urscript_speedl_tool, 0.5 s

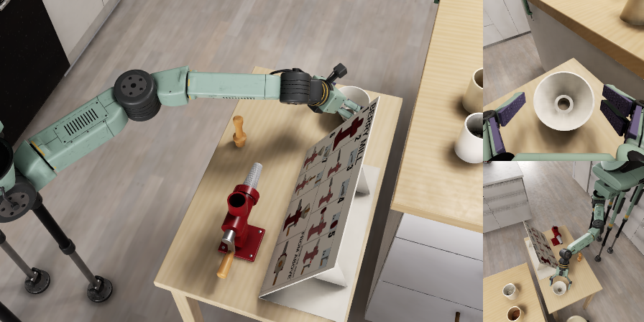R 224 1101 955, 62 66 41, 55 0 -83, 120. Base. Camera 1178, -4 82 57, 100 5 0

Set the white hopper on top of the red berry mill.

speedl(in_tool([-0.001, 0.000, 0.021, -0.01, 0.00, 0.00]), a=5)
rq_move(0)
set_base([0.000, 0.000, 0.000])
